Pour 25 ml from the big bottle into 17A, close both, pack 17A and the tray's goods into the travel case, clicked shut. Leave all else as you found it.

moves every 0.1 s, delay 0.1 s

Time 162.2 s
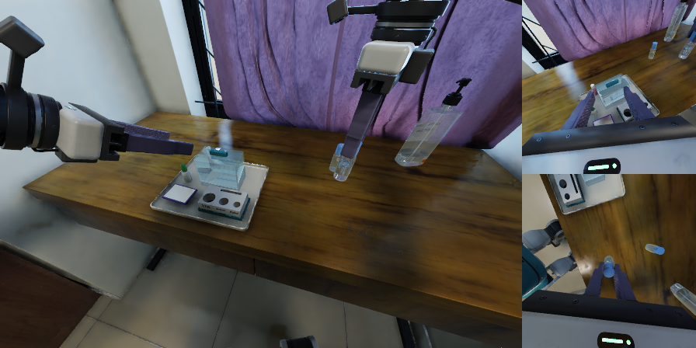C542 R542548319500600500563500578024e603504283 L454548328547558567582500443069e364528238 E494542

hold
hold
hold
hold
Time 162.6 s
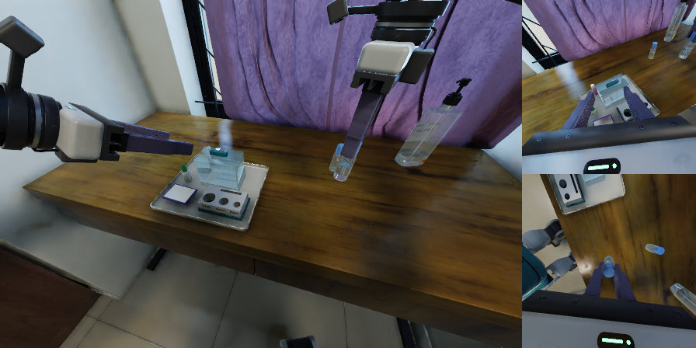C542 R542548319500600500563500578024e603504283 L454548328547558567582500443069e364528238 E494542

hold
hold
hold
hold
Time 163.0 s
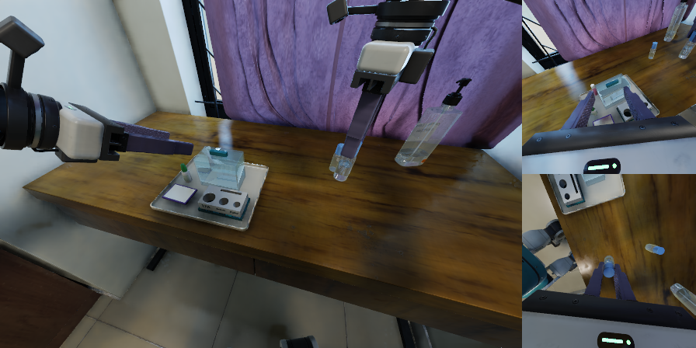C542 R542548319500600500563500578024e603504283 L454548328547558567582500443069e364528238 E494542

hold
hold
hold
hold
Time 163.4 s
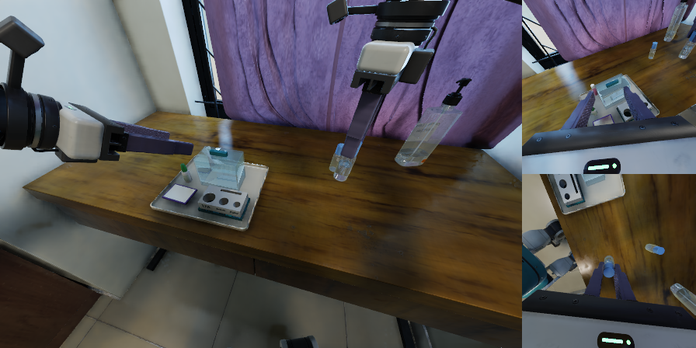C542 R542548319500600500563500578024e603504283 L454548328547558567582500443069e364528238 E494542

hold
hold
hold
hold
